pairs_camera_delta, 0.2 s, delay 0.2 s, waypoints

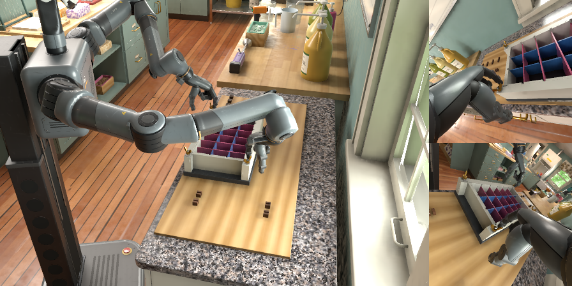R 134 59 1299, -2 83 55, -29 -53 80, 41, tips 17 8 124, 27 88 125, 6 44 75, -13 40 66. L -45 -146 1607, 0 83 56, -96 17 -24, 43, tips 17 -8 123, 28 -90 125, 6 -44 75, -13 -40 67. Base. Camera 874, 0 -84 -55

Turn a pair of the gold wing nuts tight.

R: position x=+11 y=+9 z=-13 rotation rx=-0.2 ry=+0.6 rz=-0.5 grip=-2 thumb thumb_x=+0 thumb_y=+1 thumb_z=+0 index index_x=-1 index_y=-6 index_z=+0 middle middle_x=+0 middle_y=+0 middle_z=+0 ring ring_x=+0 ring_y=+0 ring_z=+0 | L: position x=-17 y=+1 z=-1 rotation rx=-0.3 ry=+0.3 rz=+0.0 grip=-3 thumb thumb_x=+0 thumb_y=+0 thumb_z=+0 index index_x=-1 index_y=+9 index_z=+1 middle middle_x=+0 middle_y=+0 middle_z=+0 ring ring_x=+0 ring_y=+0 ring_z=+0 | base forward=+0 left=+0 turn_left=+0.0
